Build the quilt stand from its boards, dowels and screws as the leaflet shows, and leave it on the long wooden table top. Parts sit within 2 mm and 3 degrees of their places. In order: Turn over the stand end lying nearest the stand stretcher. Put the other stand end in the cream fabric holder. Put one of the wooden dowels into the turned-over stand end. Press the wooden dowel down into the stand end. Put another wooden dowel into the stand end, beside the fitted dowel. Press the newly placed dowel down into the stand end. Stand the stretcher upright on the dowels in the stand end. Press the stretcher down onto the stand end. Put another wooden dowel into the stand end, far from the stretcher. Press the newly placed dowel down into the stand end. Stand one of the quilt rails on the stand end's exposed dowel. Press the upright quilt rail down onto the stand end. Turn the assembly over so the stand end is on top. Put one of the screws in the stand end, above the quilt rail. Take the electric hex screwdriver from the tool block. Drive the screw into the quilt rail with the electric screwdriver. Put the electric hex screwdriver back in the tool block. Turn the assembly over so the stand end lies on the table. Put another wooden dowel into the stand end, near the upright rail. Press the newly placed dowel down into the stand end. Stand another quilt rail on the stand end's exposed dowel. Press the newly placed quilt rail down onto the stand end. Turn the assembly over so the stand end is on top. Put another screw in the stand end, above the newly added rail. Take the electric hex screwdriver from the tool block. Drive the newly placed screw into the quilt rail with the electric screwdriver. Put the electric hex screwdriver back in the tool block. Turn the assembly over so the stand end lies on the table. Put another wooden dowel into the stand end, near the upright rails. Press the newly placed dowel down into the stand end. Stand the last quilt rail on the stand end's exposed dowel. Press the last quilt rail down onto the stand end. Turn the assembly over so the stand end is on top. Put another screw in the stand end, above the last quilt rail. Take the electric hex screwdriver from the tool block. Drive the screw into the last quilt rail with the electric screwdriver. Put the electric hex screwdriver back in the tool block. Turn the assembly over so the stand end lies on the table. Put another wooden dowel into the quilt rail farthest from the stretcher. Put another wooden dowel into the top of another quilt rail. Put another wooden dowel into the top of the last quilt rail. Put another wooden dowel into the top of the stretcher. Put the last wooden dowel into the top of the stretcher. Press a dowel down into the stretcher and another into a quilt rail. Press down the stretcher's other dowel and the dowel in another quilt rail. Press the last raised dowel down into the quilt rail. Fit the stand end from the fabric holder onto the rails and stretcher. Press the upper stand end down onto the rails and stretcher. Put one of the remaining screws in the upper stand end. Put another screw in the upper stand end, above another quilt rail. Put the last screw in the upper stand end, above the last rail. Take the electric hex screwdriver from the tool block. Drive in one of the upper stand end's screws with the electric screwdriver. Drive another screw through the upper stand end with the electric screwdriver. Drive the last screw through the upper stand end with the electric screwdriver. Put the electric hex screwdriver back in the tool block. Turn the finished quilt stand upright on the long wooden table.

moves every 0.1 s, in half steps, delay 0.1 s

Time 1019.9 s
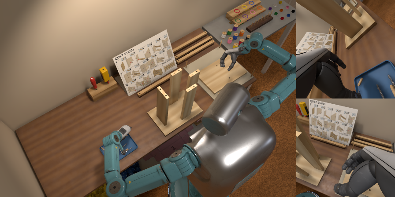C559 R610811490476582448450536579038t515520624i521574625m504573625e694784458 L462872410487599511449503414048t515497625i515410626m506456575e468808317

L483538507460466493500
L485532507466472495500
L488524505476480496500
L492516501484486497500
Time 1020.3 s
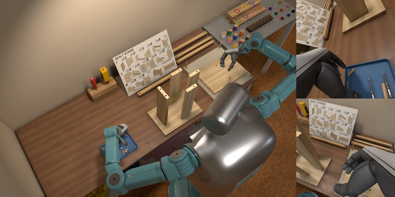C559 R610811490476582448450536579038t515520624i521574625m504573625e694784458 L460879410492598485467483407048t515497625i515410626m506456575e467813328

L496508500492492499500
hold
hold
L500502502500500500500
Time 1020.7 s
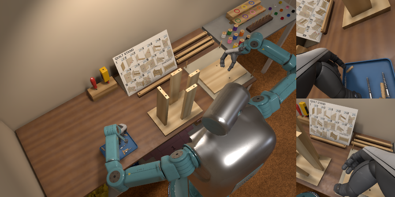C559 R610811490476582448450536579038t515520624i521574625m504573625e694784458 L459880410493598481470480407048t515497625i515410626m506456575e467813329

L500510502
L500518500
L500520500
L500516500
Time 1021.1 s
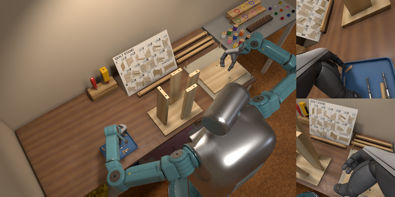C559 R610811490476582448450536579038t515520624i521574625m504573625e694784458 L459883410493598481470479407048t515497625i515410626m506456575e467815330

L502514500498502498500
L502512500
L498508498500500500500
L497502492
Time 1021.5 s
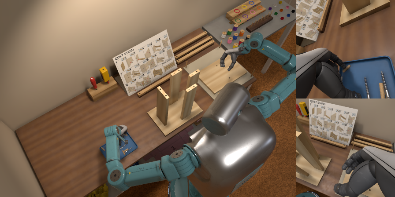C559 R610811490476582448450536579038t515520624i521574625m504573625e694784458 L459885410494598480469479407048t515497625i515410626m506456575e467816331

L494500481
L492500475
L492500473
L490500473
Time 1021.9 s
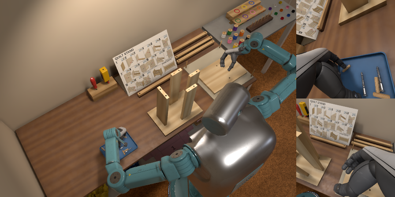C559 R610811490476582448450536579038t515520624i521574625m504573625e694784458 L458885405494598480470479407049t515497625i515410626m506456575e467814327

L492500473
L492500473
L494500481
L497496492
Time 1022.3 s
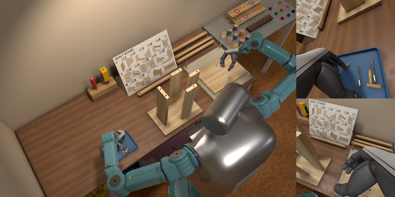C559 R610811490476582448450536579038t515520624i521574625m504573625e694784458 L456885401494598481470480407049t515497625i515410625m506456575e468812323

L500484502
L502470504
L502464504
L500464502
